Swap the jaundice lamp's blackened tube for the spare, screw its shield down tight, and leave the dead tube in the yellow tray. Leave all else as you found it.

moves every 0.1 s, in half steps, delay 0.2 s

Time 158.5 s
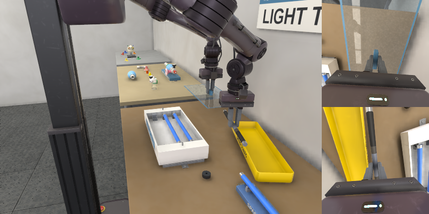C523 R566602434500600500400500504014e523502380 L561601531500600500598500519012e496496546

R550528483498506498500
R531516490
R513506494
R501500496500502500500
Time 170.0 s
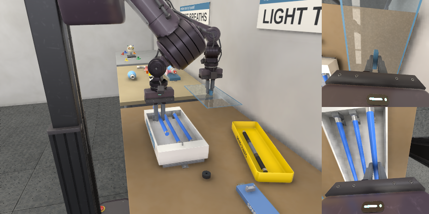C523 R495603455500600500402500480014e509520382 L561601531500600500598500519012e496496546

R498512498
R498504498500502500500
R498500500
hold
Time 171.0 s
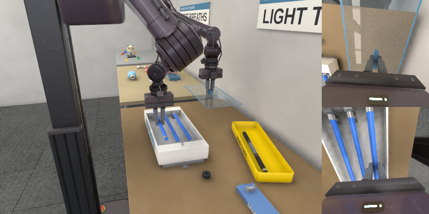C523 R495607455500600500402500481014e507521382 L561601531500600500598500519012e496496546

R498498498
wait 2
R498502498
R498504498500498500500
R499510496
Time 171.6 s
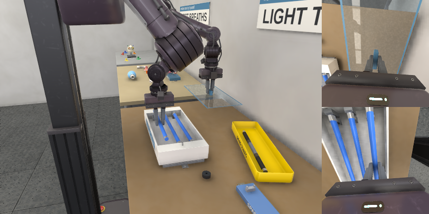C523 R495607454500600500402500481014e507520382 L561601531500600500598500519012e496496546

R499514496
R498518498
R498518500
R498518500
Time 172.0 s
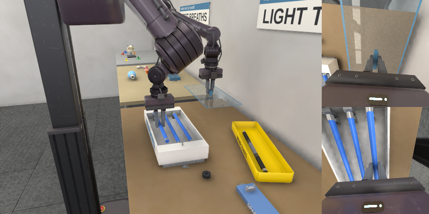C523 R495609454500600500402500480014e507521381 L561601531500600500598500519012e496496546

R498520498
R498518498
R498518498
R498522498
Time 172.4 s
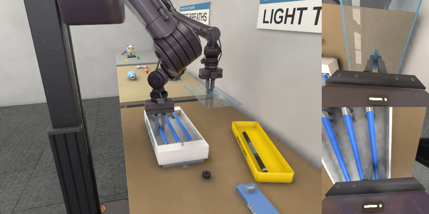C523 R495614454500600500402500480014e506521382 L561601531500600500598500519012e496496546

R498524498
R498524498500500500500
hold
hold
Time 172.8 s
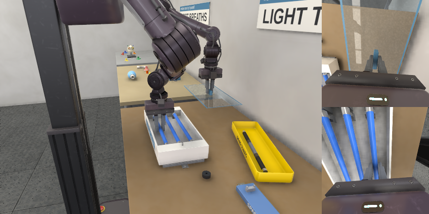C523 R495614454500600500402500480014e506521382 L560600530500600500598500519012e497496545

hold
R498518498
R498510498
R498502498
R498496498
hold
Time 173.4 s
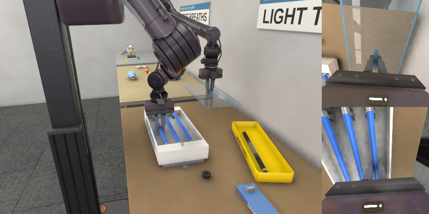C523 R495614454500600500402500480014e506521382 L561601531500600500598500519012e497497545

R498494498
hold
hold
R498496498500500500515
hold
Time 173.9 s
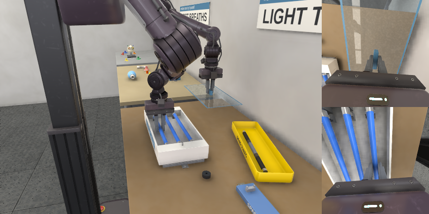C523 R495614454500600500402500480014e506521381 L561600531500600500598500519012e496496546

hold
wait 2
R498498498
R498498498
R498494498
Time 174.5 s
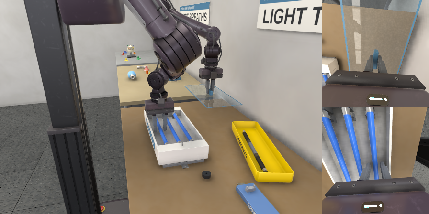C523 R495613454500600500402500480029e506521381 L561600531500600500598500519012e496496546

R498486498
R498472500
R498460498 L496496497
R504452491 L490496490
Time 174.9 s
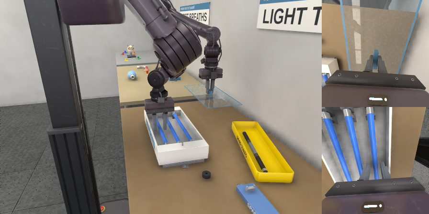C523 R495612454500600500402500480029e506521381 L561601531500600500598500519012e496496546

R510450480500498500500e517480487 L480496478
R522460460500494500500 L466498457
R533474437498492500515 L453498438
R544488421500490500500 L442498421
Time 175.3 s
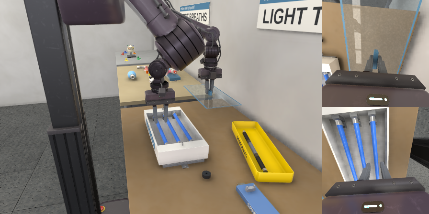C523 R496602452500600501402500480029e508519379 L559600529500600500598500519012e495497547

R552496411500490500500 L436498412
R556500405500490500500 L432498409
R556500405500488500500 L432498409
R555498407500488500500 L432500409
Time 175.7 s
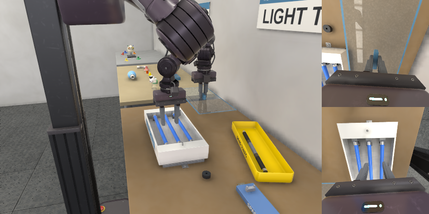C523 R507598433500600500404500472044e508507359 L545600510500600501598500519012e490501550

R555498407500488500500 L432500411
R555500407500488500500 L434498413
R552502411500490498500 L434498411
R549508420500490498500 L432500413e508522459
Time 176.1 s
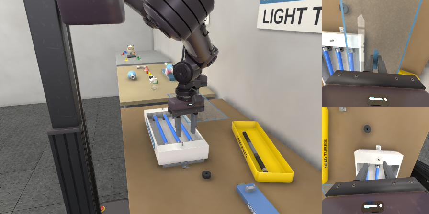C523 R519598414500600500407500464044e504498348 L533600492500600501598500519012e489505547

R540518434500488500500 L434500413e509520453
R525534458500488500500 L435500416
R513546478498488500500 L438500420
R504550493498490500500 L448502435
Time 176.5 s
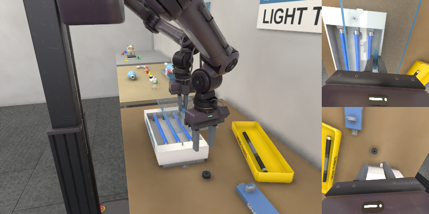C523 R529601397500600500410500456044e500491340 L518600473500600501598500519012e490510538

R498548502500492498500 L462502454
R497534504500494498500 L476504475
R498518502 L490504490
R498508502
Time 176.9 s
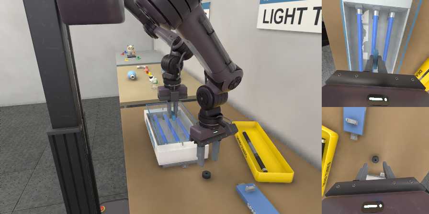C523 R532612393500600500414500449044e500495343 L507601458500600501598500519012e491515528

R496502501
L498498502
hold
hold
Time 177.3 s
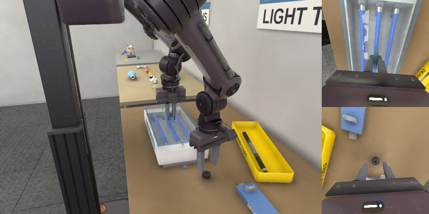C523 R531615394500600500414500448044e501497344 L506602456500600500598500519012e490516527

hold
R499498504 L497498504
L499500506
hold
L498498502
R498498502
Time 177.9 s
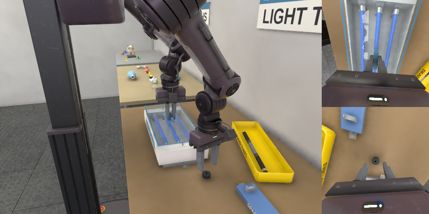C523 R531615394500600500414500448044e501497344 L506602457500600500598500519012e490516527

hold
L498500502
L498502502
L498504502
L498508502
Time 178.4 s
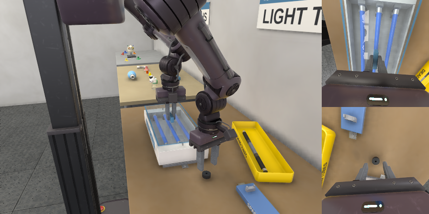C523 R531615394500600500414500448044e501497344 L506602457500600500598500519012e490516527

L498510502
L498512502
L498512502
L498510502
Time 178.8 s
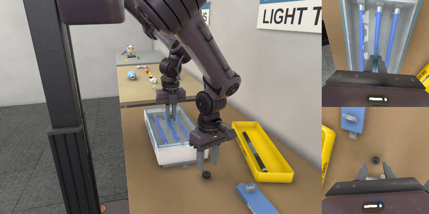C523 R531614394500600500414500448044e501497344 L506604457500600501598500519012e490516527

L498508502
L498504502
hold
R498498502 L498502502
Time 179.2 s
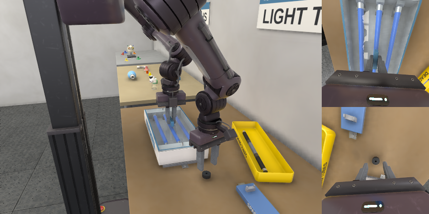C523 R531614394500600500414500448044e501497344 L506607457500600500598500519012e489517527

hold
hold
L498502502500500500532
hold
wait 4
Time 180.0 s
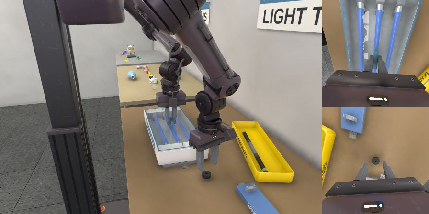C523 R531614394500600500414500448044e501497344 L506607457500600500598500519020e489517526

hold
hold
L498494502
L498488502
L497478505
